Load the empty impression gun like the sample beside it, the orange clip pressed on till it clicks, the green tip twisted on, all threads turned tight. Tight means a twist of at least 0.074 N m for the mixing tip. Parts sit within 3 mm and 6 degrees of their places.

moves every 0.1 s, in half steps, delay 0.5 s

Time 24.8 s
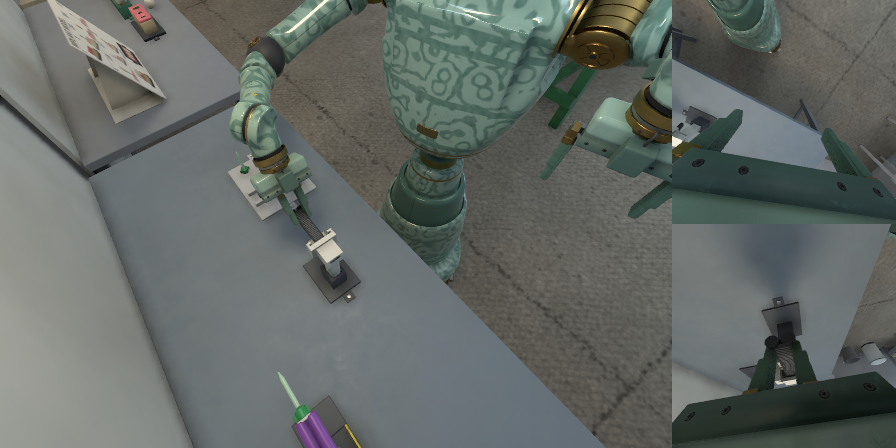C559 R471647342529587460580501560023e449613435 L585603321501600500579500439110e656558334

R520498477
R527498465
R527498463497498501500
R525498466
R520498473500500500524
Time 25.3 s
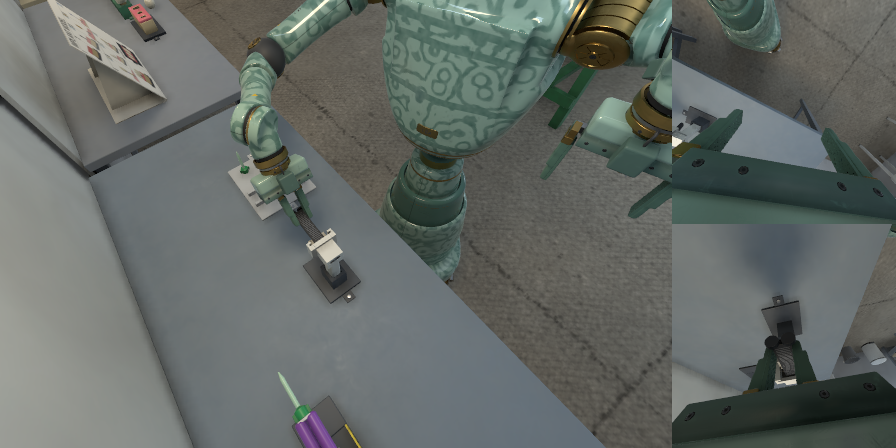C559 R472647341529587460580501560023e449613434 L585603321501600500579500439110e656558334

R513498484500500500500
hold
hold
R498498503
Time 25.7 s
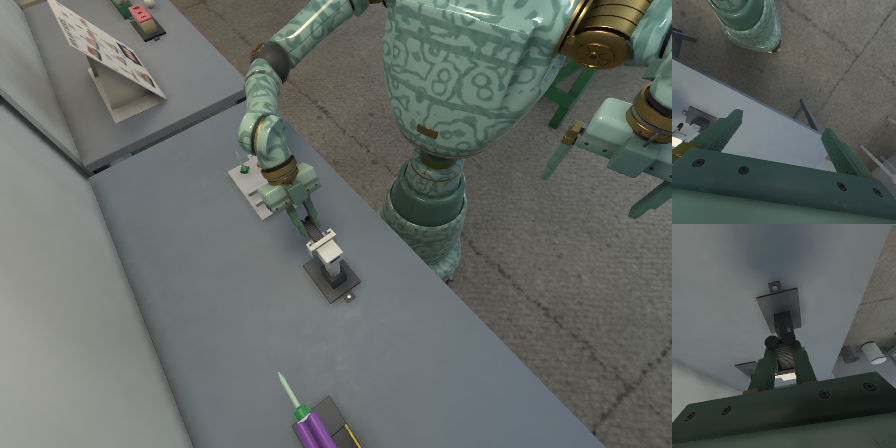C559 R477647333530586459580501561023e453613427 L585604321501600500579500439110e656558334

R492500512
R486500522500502500500
R477500532
R474498536498502499500
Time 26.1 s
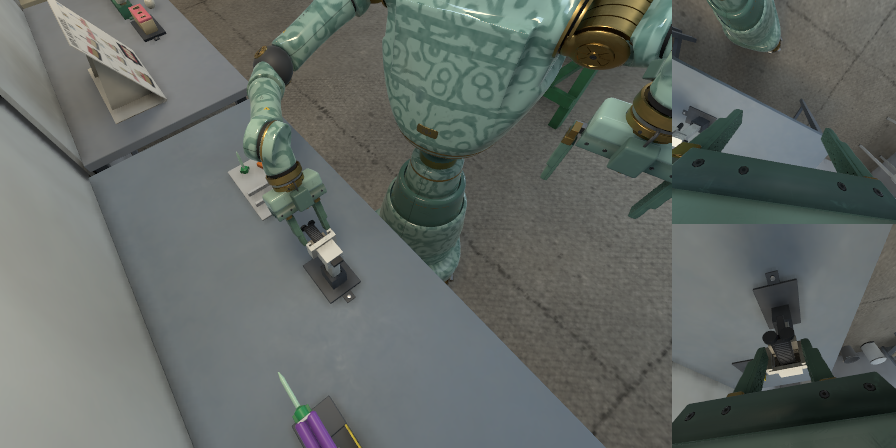C559 R479647331530587460580501561047e454612425 L585603321501600500579500439110e656558334

R478498534
R484500525500502500500
hold
R498500503
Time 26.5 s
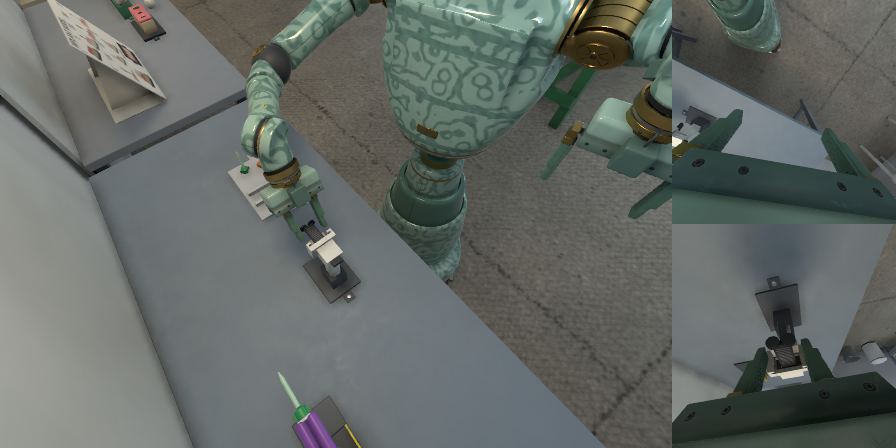C559 R476647335529586459580501560047e452613429 L585604321501600500579500439110e656558334

hold
R500498500500500500461
R502498501
hold
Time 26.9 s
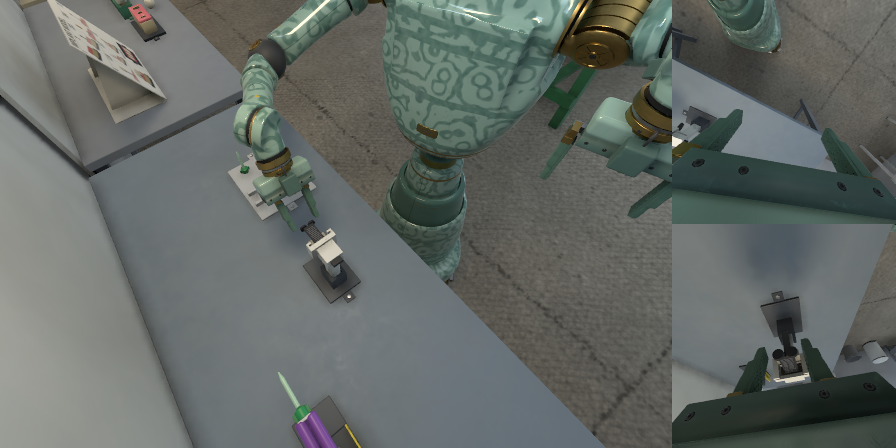C559 R472647340529586458581501559047e449613434 L585603321501600500579500439110e656558334

hold
hold
hold
R502500497
R509500489
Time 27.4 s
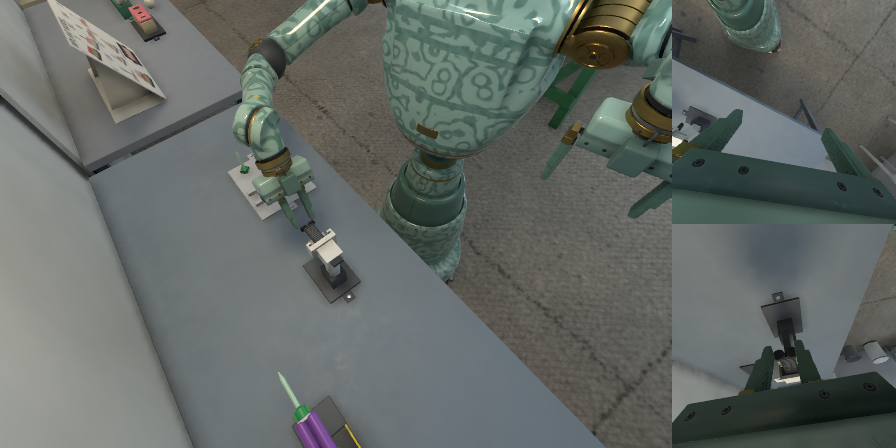C559 R472647340529586458581501559006e449613434 L585603321501600500579500439110e656558334

R517498478
R523498468
R528498461
R532498459
R528498464
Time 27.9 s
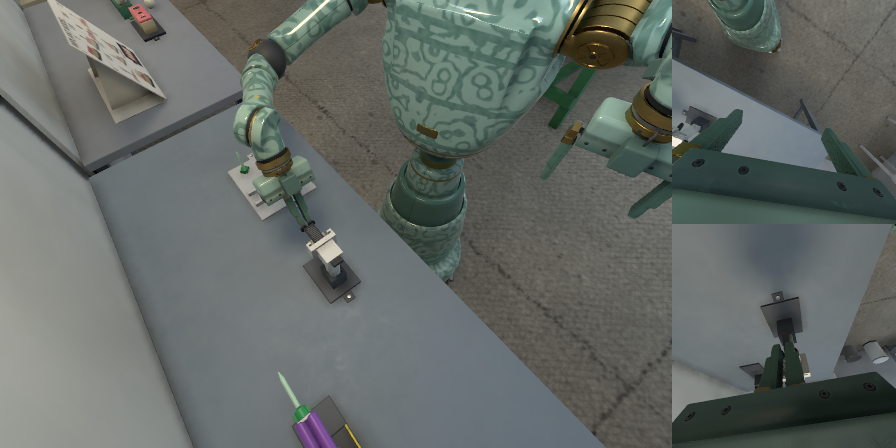C559 R473647339529586458581501559006e450613433 L585603321501600500579500439110e656558334

R520500473
R511498486
R505498496
hold
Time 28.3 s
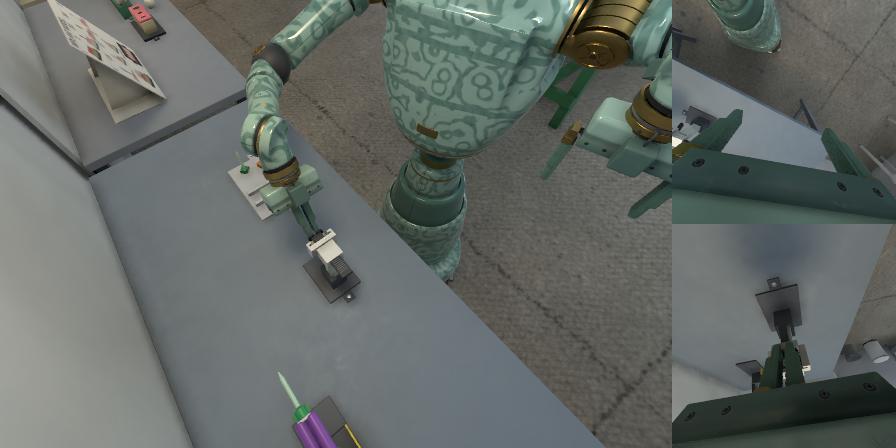C559 R478647331529586459581501559006e454613425 L585603321501600500579500439110e656558334

R500500500
hold
hold
R495498508
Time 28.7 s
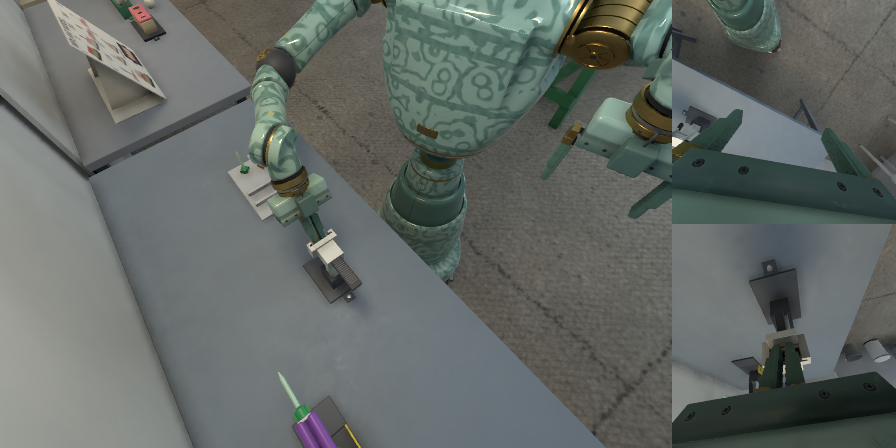C559 R481647328529586459581501559006e456612422 L585603321501600500579500439110e656558334

R488496518
R479490532
R472482539502500501500
R474478536508500505500
R483478522517500511540
R493478510528500519540
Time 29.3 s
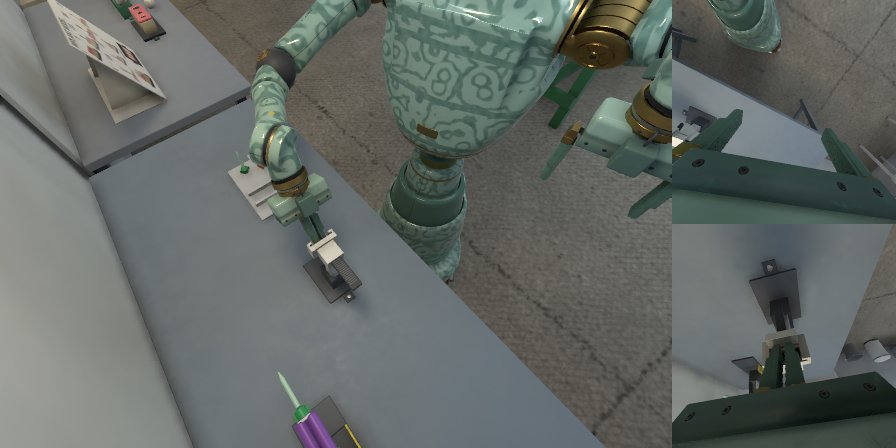C559 R481647328529586458581501559006e455612423 L586604321501600500579500439110e656558334

R498476503537500527540
R497476501541500529527
R497476501537500527500
R499482502527500520500
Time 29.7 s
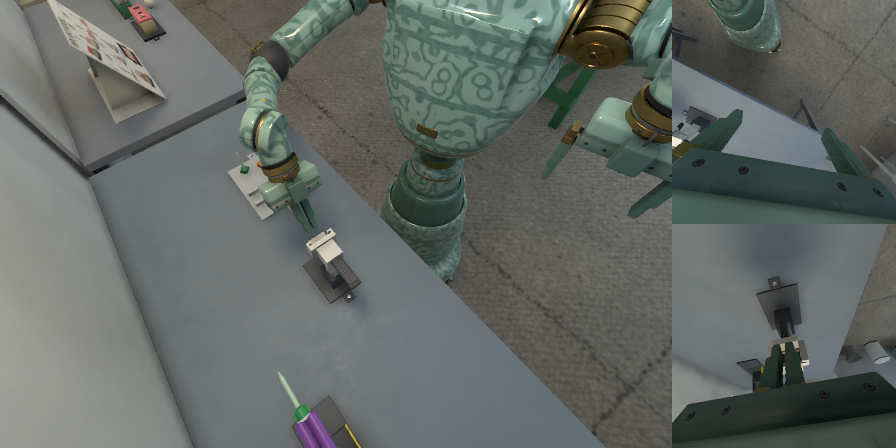C559 R475644336526588461581501559006e451608427 L585603321501600500579500439110e656558334

R499486502519500515500
R499492502511500509500
hold
R501498503503500502500
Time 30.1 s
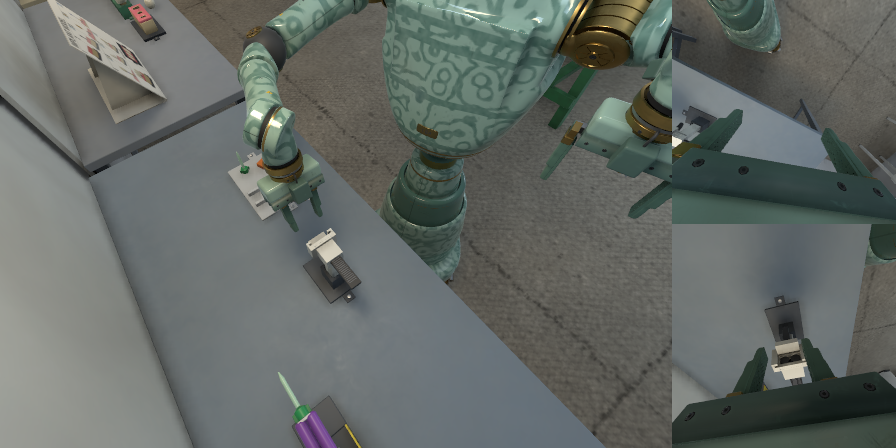C559 R475640336510598486581500559063e457593413 L586604321501600500579500439110e656558334

hold
hold
hold
hold
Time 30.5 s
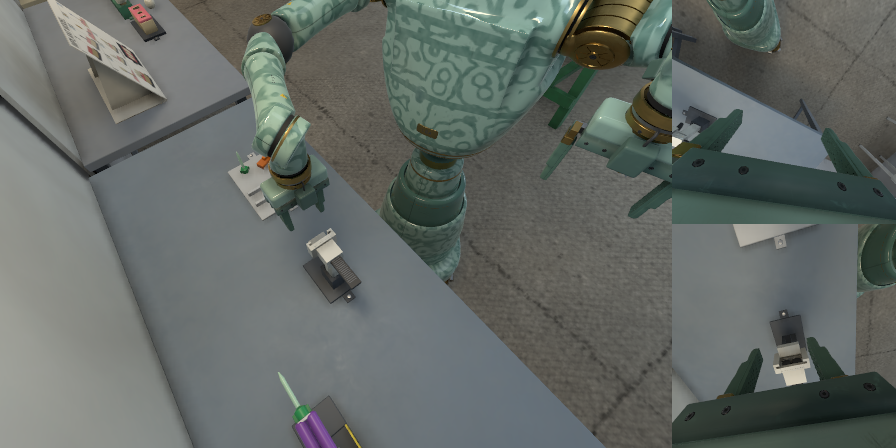C559 R475637336500600498581501559063e461588409 L585604321501600500579500439110e656558334

R495506516
R489514536
R478526560
R471534577
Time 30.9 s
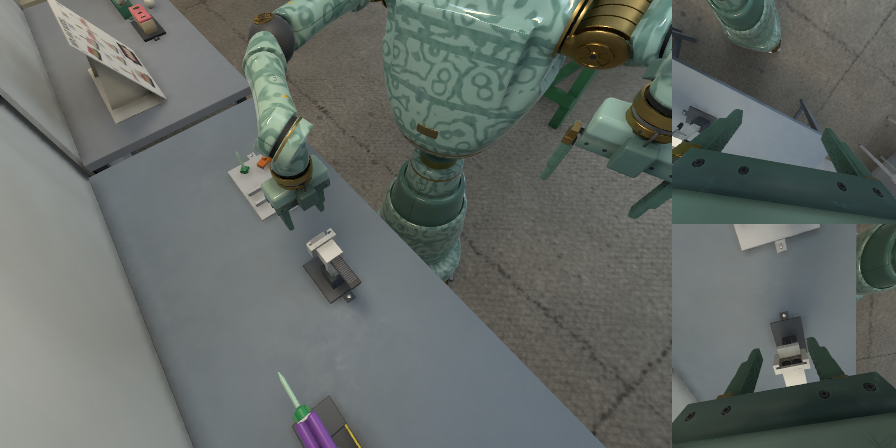C559 R475637336500600499581501559063e461588408 L585603321501600500579500439110e656558334

R467542595
R463546607
R461550615503500499500
R461550615
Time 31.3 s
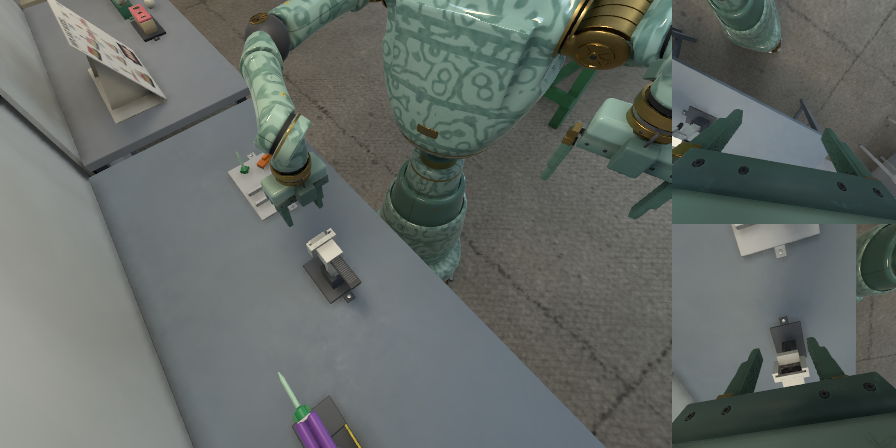C559 R473640343500600499581501559063e456590414 L586604321501600500579500439110e656558334

R460552613
R461552611
R465550601
R469546587
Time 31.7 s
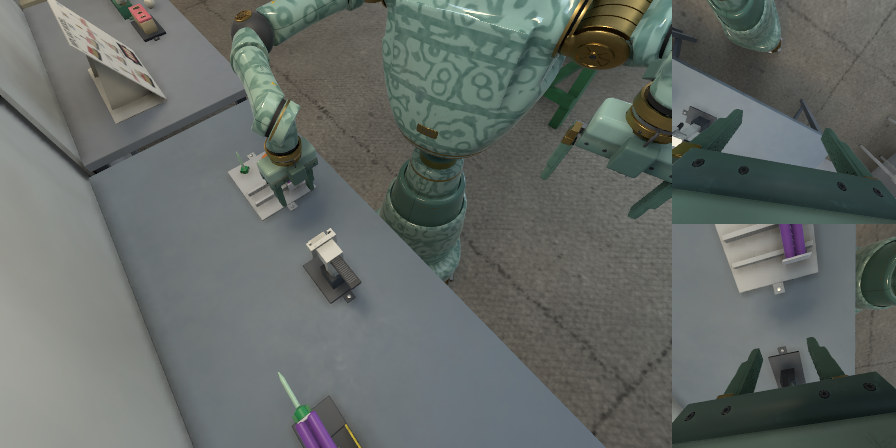C559 R465650364499600499581501559063e444597434 L585603321501600500579500439110e656558334

R476538566
R484528547503500499500
R491518528
R496510517
